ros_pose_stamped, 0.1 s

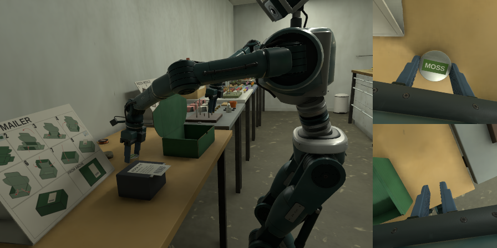R 421 -240 134, 20 -5 -98, -22 -98 0, 20. L 622 237 34, 20 0 -98, -3 -100 -1, 55. Base. Camera 57 1056 393, 36 -90 -24, -93 -35 -6
right_pose: {position: {x: 0.4205, y: -0.2398, z: 0.1342}, orientation: {x: 0.988, y: -0.110, z: 0.104, w: 0.013}}
right_gripper: {position: 0.0198}
left_pose: {position: {x: 0.6220, y: 0.2368, z: 0.0343}, orientation: {x: -0.995, y: 0.016, z: -0.102, w: 0.001}}
left_gripper: {position: 0.0546}
base: {forward: 0.0000, left: 0.0000, turn_left: 0.000}

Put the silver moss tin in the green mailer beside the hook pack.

right_pose: {position: {x: 0.4202, y: -0.2398, z: 0.1344}, orientation: {x: 0.988, y: -0.110, z: 0.104, w: 0.013}}
left_pose: {position: {x: 0.6031, y: 0.2591, z: 0.0823}, orientation: {x: -0.995, y: 0.016, z: -0.102, w: 0.001}}
left_gripper: {position: 0.0486}
base: {forward: 0.0001, left: 0.0000, turn_left: 0.000}
